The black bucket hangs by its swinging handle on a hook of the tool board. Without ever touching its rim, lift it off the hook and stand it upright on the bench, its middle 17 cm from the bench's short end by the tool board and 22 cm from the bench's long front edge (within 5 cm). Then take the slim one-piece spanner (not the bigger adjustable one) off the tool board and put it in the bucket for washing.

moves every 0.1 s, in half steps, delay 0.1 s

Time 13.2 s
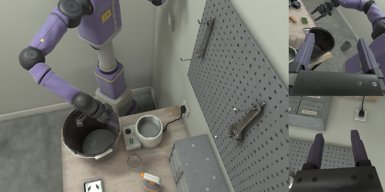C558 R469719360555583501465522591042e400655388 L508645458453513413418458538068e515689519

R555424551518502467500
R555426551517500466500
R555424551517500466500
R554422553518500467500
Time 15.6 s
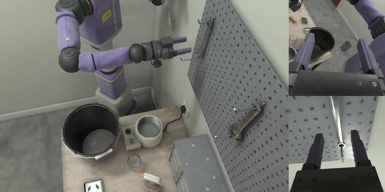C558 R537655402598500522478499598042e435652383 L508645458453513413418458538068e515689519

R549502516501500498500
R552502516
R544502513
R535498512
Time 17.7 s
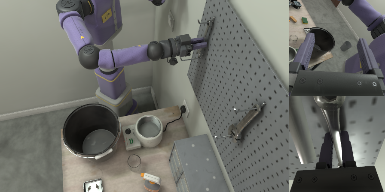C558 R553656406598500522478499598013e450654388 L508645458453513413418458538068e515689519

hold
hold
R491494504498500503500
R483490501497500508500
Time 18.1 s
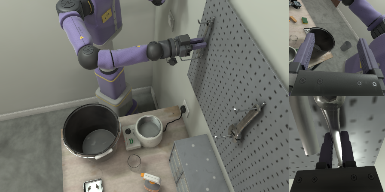C558 R552656406598500522478499598013e450654388 L508645458453513413418458538068e515689519

R472490499495500516500
R460492496494500525500
R452494494494500529500
R447494491493500534500
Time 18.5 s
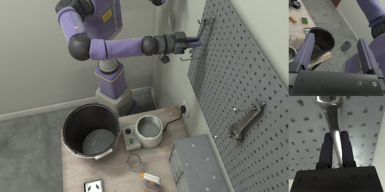C558 R546655405597515521478500598013e445641387 L508645458453513413418458538068e515689520

R449492492492500535500
R453488492491500537500
R459484493491500537500
R465480495492500535500
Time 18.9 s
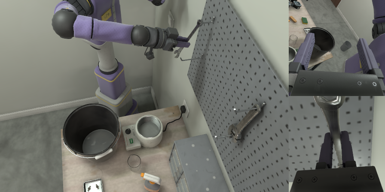C558 R535653402589541520478499598013e438621392 L508645458453513413418458538068e515689519

R467476496492500535500e504458535
R469474497492500535500e508470529
R469468497492500532500e511478524
R471464498492500528500e510486518
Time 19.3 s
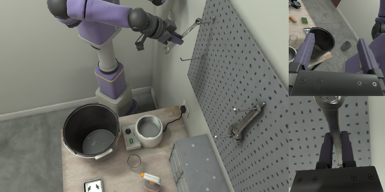C558 R528648400575564517479499598013e437610400 L508645458453513413418458538068e515689519

R471460498495500523500e510492511
R467460496497500520500e506496506
R446468492497500517500e484504492
R424482486495498516500e461514476
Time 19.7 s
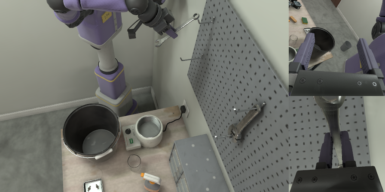C558 R521639399563576514480499598013e436607403 L508645458453513413418458538068e515689519

R413510481493496515500e448528466
R411538477492496514500e445542459
R419560475490494513500e449556457
R430576475488492511500e454566457
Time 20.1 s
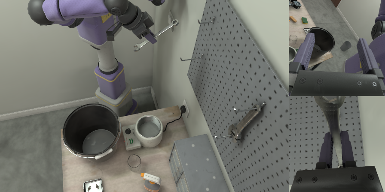C558 R503644394555583510477503597013e423613396 L508645458453513413418458538068e515689519

R434582478488492509500e456576461
R436582479488494509500e456582468
R434580480486494510500e460582477
R433580479488492509500e458580488
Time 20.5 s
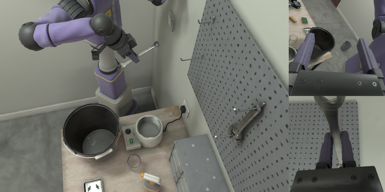C558 R489662388549587506472510596013e412630388 L508645458453513413418458538068e515689519

R432580477488492509500
R432580477486494510500
R433580479488494511500
R434580480489494510500
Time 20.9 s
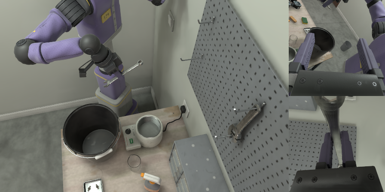C558 R474680383543590500466516593013e400647388 L508645458453513413418458538068e515689519

R434580478488494509500
R434578478486492510500
R434578478486492510500
R434578478488494509500e463516533
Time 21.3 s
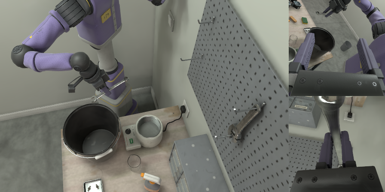C558 R460698377537593494460522589013e390659394 L508645458453513413418458538068e515689519

R433578479488494509500
R434578478486494510500
R434578478488494509500e481492519
R434578478488494509500e488478509
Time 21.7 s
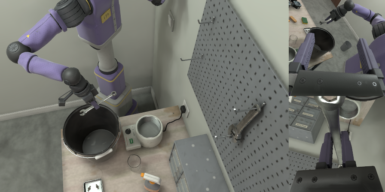C558 R446716372531594487454527585013e382663402 L508645458453513413418458538068e515689519

R439580481489494510500e504472490
R447584483492494509500e519470474 L497500505
R458590488499496509500e548478450 L492508509
R471596494504496509500e572488437 L484518514
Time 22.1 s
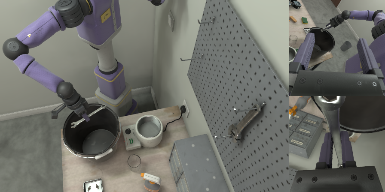C558 R433736367526595483448528581013e382658401 L507645458453513413417458538068e515689519

R484596499508498510500e592508435 L479524518
R493592503511500509500e596530452 L478524520
R499574506509500508500e575542471 L479522518
R499554509508500505500 L482518514
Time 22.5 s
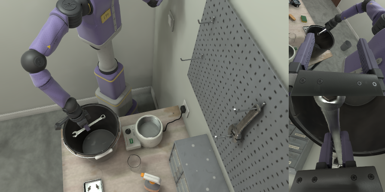C558 R430757366519598490445519582013e400659388 L503651461453513412417458538068e510693522

R499526506 L488510511
hold
hold
hold
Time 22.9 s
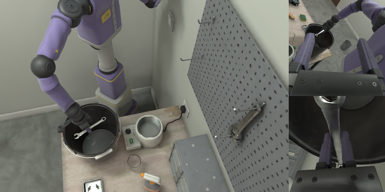C558 R430763367518598493445516582013e407665387 L501653462453513413417458538068e507696524

hold
R501498503
L499498506
L499498509
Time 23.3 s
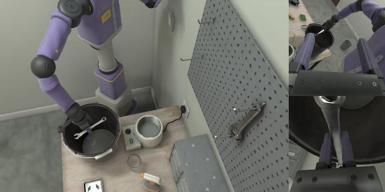C558 R430763366517598493445516582013e407665387 L501653462453513413418458538068e507696524

hold
hold
hold
hold
R500504504e499508502 L498504503e501502506
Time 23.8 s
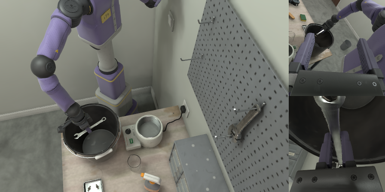C558 R430763366518598493445516582013e407665387 L501652462453513413418458538068e507696524

R500514504e493520503 L498516503e503510514
R500524504e493532503 L499528506e504520517
R500534504e493542503 L499536506e502530515
R498544503e498550503 L500546504e498536515
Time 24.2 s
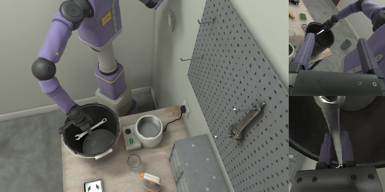C558 R430767367518598493445516582013e406669387 L501657462453513413418458538068e507698527

R499550502e503554502 L500550504e495540516
R501544503e501548503 L500544504e500536512
R498536503e496542502 L500540504e502534508
R498536503e497540501 L500540504e503534507
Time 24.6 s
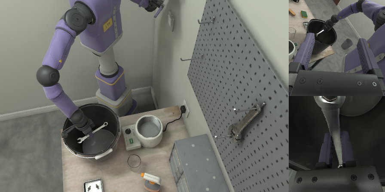C558 R430778366517598493445516582013e405680388 L501668462453513413418458538068e506707530

R500538504e499544502 L498540503e503536507
R501538503e499544502 L498540503e503536507
R499538502e499544502 L500540504e501536506
R499536502e497540501 L500536504e504534505
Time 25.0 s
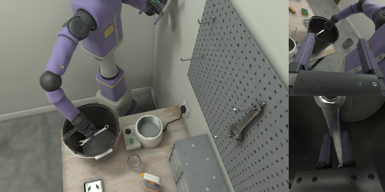C558 R430787366518598493445516582013e405689388 L501677462453513413418458538068e506715532

R500536504e497540501 L500536504e504534505
R500536504e497540501 L500538504e504534505
R501536503e499542502 L500538504e503536507
R501538503e499542502 L497538505e501534506
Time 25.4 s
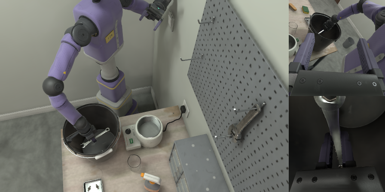C558 R430796366517598493445516582013e404699388 L501686462453513413418458538068e507723534

R498536503e499540502 L497538505e503534507
R498536503e497542501 L500540504e503534507
R501534503e497540501 L500536504e506532506
R501526503e494534501 L498528503e511526505
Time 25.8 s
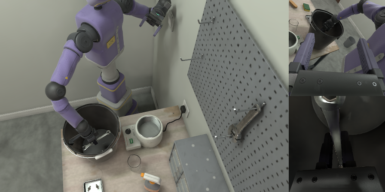C558 R430805367517598493445516582013e403708389 L501695462453513413418458538068e507731535

R501516503e493522500 L498516503e510514506
Re497510501 L500506504e506502506
hold
hold
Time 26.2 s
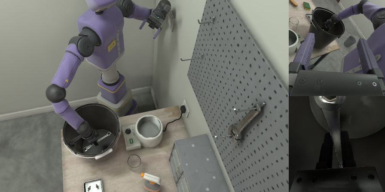C558 R430808366517598493445516582013e402713389 L501698462453513413418458538068e508734537

hold
R498504503
R501526503
R502550501
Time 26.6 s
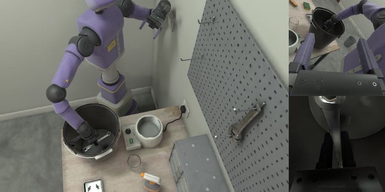C558 R430809366518598493445516582013e402713389 L501698462453513413418458538068e508734537

R503562499499498502500
R501564498
R500556500
R499544502500500500500
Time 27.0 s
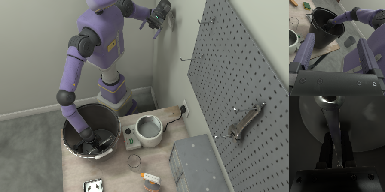C558 R431823366517598493444515582013e408726392 L501698462453513413418458538068e508734537

R499532502
R499522502
R498512503
hold
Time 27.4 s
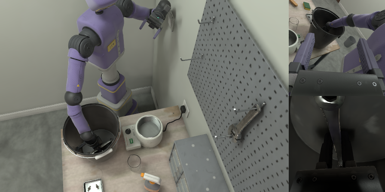C558 R431830366517598493444515582013e413736398 L501698462453513413418458538068e508734537

hold
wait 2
R501498503
R503498502
R503498502
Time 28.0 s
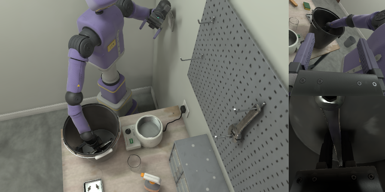C558 R431831366517598493444515582013e414737398 L501698462453513413418458538068e508734537

hold
hold
R499498502500500500515
hold
hold
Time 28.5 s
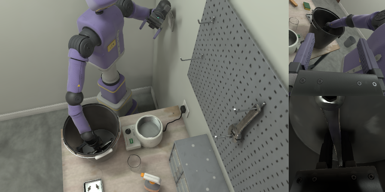C558 R431831366517598493444515582013e414737398 L501698462453513413418458538068e508734537

hold
R499492502
R500466500
R499438502500500500540
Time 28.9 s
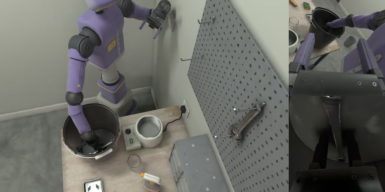C558 R431830366517598493444515582028e414736398 L501698462453513413418458538068e508734537

R495416504
R497404505
R499400506
R501400506
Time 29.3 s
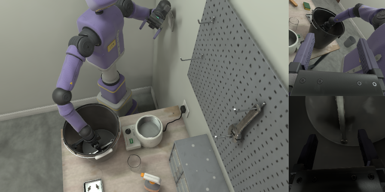C558 R431813366517598493444515582068e405717389 L501698462453513413418458538068e508734537

R501400506
R500400504
R501400503
R501400503
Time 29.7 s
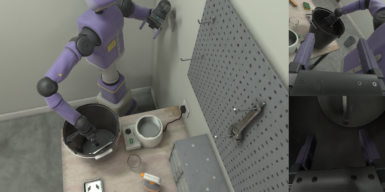C558 R431794366517598493444515582068e395700390 L501698462453513413418458538068e508734537

R501398503
R502400504
R505402510499500497500
R509402520498500496500
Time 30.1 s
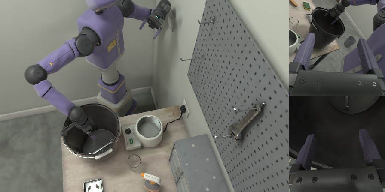C558 R431769366517598493444515582068e388687396 L501698462453513413418458538068e508734537

R514406527496500495500
R516412531495500492500e476472539
R513428529495500492500
R510446522496500495500
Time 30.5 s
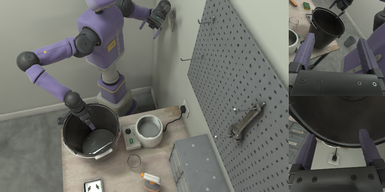C558 R434748371520597490446520581068e382678405 L501698462453513413418458538068e508734537

R506470513
hold
hold
hold
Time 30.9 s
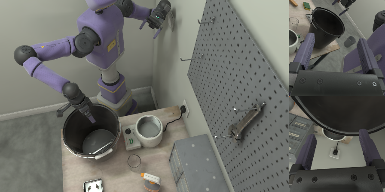C558 R435741374522597488446522581068e381675408 L501698462453513413418458538068e508734537

hold
R500498504498500499500
hold
hold
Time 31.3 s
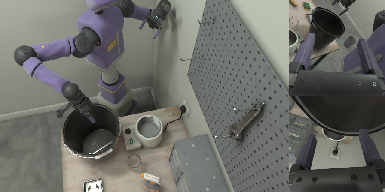C558 R435741374523597488446523581068e380675409 L501698462453513413418458538068e508734537

R499498502
hold
hold
hold
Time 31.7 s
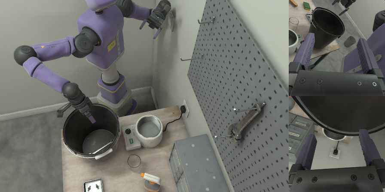C558 R435741374523597488446523581068e380675409 L501698462453513413418458538068e508734537

hold
hold
hold
hold
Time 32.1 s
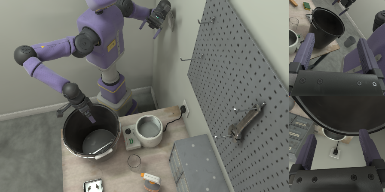C558 R435741374523597488446523581068e380675409 L501698462453513413418458538068e508734537

done
